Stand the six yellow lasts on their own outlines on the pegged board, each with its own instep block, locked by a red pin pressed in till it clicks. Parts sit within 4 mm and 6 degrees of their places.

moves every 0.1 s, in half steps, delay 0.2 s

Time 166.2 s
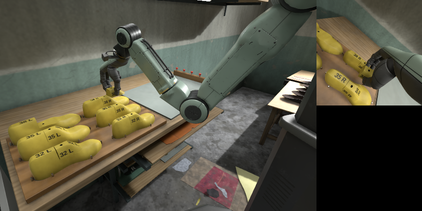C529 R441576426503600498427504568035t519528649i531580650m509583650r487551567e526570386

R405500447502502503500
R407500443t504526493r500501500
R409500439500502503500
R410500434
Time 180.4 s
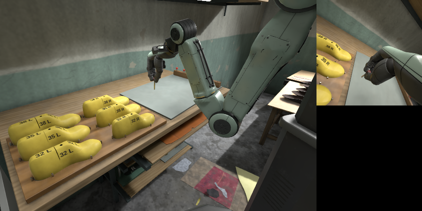C529 R491565434493599513448485584002t520545648i532563649m507568649r487552567e557582379

R448502396498482501500
R450502394497482500500
R454504399497484500500t501522492m500487494
R459506413498486501500
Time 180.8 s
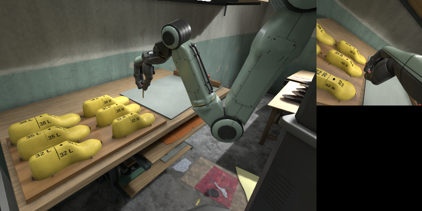C529 R479565411492599512437485576002t520545648i532563649m507568649r487552567e555583373

R471512437498490501500
R483516460497492500500
R492514481
R496508495
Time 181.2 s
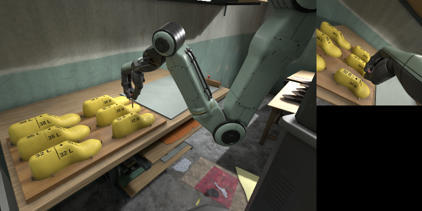C529 R473567396491599511431486571002t519545648i532563649m508569650r487552567e555583369

R498504501498500501500
hold
hold
hold
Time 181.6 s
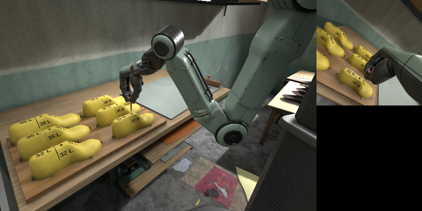C529 R472568395490599510431486571002t519545648i532563649m508569650r487552567e556583369

hold
R499504498498500497500
R499508498497500492500
R497512500498500494500
R497516500498500497500
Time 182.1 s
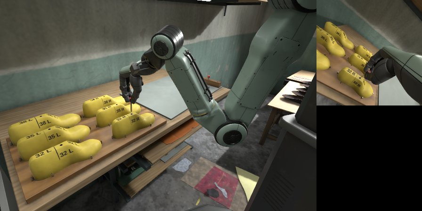C529 R472569395493599509431489571002t519545648i532563649m508569650r487552567e555582369

R499518498
R500518500
R500522500
R500526500
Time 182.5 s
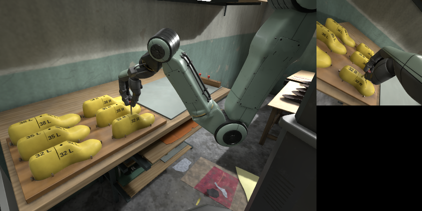C529 R472573395494600508430491571002t519545648i532563649m508569650r487552567e556583369

R502526499
R502526499
R500528500
R500528500
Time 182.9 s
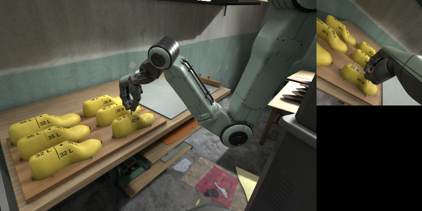C529 R472578395494599508431490571002t519545648i532563649m508569650r487552567e561584369

R500526500
hold
hold
hold
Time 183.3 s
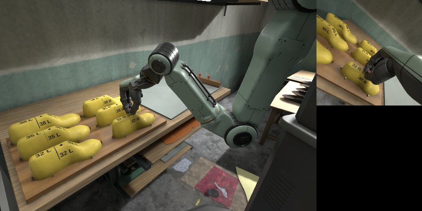C529 R472581395494599508431490571002t519545648i532563649m508569650r487552567e564584369

R500504500t501517494i497494497m499489495
R500500500t500506498i499498499m500496498
Rt500499500i501500500m501500500
R500498500i501500500m501500500
R500480500t500499500i500501500m500501500
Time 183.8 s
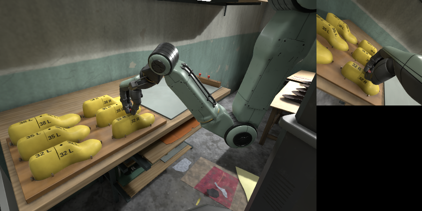C529 R472581395494600508430490571003t519544648i531564649m508569650r487552567e563584369

R497464502
R484468518t500498499i499502499m499502499
R473486531t500494500i500509500m500506500r500498503
R477506526t500491500i500513500m500509500r500497507
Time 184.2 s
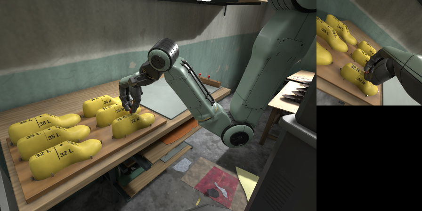C529 R471576395494600508430490571006t519542648i532565649m508571650r487552567e558583369

R490520510t500493501i499511501m500506500r500497508
R502524499r500499507
R506526495r500500505
R505522496t500495501r500500504
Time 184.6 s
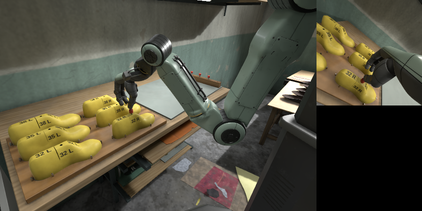C529 R467577400494600507430491571022t520537648i531578650m508579650r487549575e557583370

R502516499t499494502
Rt499492502
Rt499491502
R502512499t499489502i500501500m500501500
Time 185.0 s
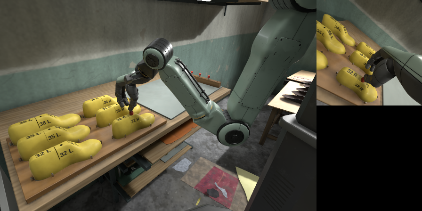C529 R468579399494600507430490571021t520538647i531578650m508579650r487549580e558583370

R503494500t499488502
R508478507t499487503
R528474532503506500500t500495501
R551480562503512500500t501503499
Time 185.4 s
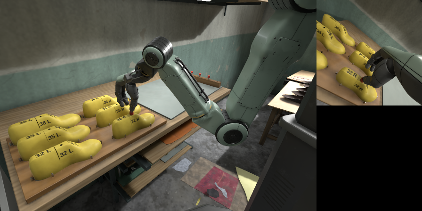C529 R468576400494600507430491571033t519528649i531579650m508580650r487549580e556583370

R565490579500514500500t501506499
R568498584500514500500
R568500584502514499500
R569500581503516500500t500501500
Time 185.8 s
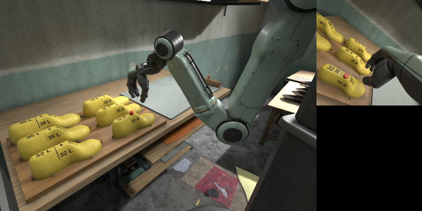C529 R481574415495600508438490578029t520531649i531579650m508580650r487549580e561584373

R569500581503516500500
R569500581502514499500
R568500584502516499500
R568500584503516500500
